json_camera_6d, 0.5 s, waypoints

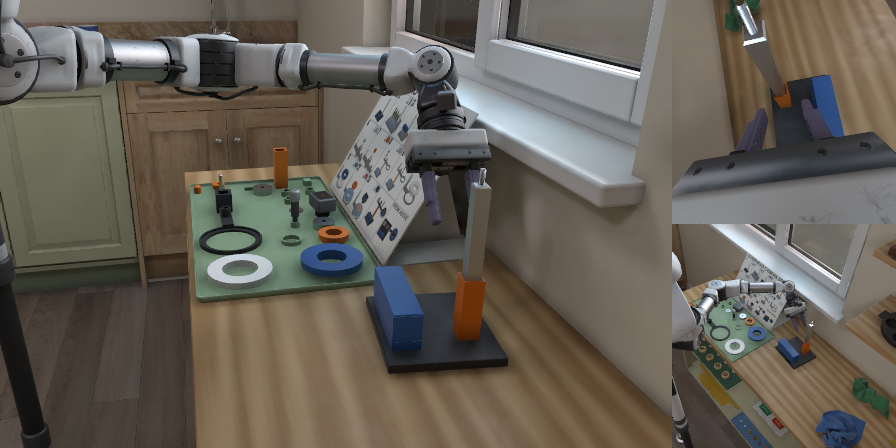R 165 -13 862, 9 95 -31, -99 4 -15, 48. Base. Camera 492, 1 -92 -39
{"arm": {"position": [0.165, -0.013, 0.862], "rotation": [0.133, -0.321, -0.938, -0.987, 0.040, -0.153], "gripper": 0.048}, "base": [0.000, 0.000, 0.000]}

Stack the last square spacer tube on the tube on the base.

{"arm": {"position": [0.058, -0.122, 0.993], "rotation": [0.536, -0.202, -0.820, -0.800, 0.189, -0.569], "gripper": 0.042}, "base": [0.000, 0.000, 0.000]}
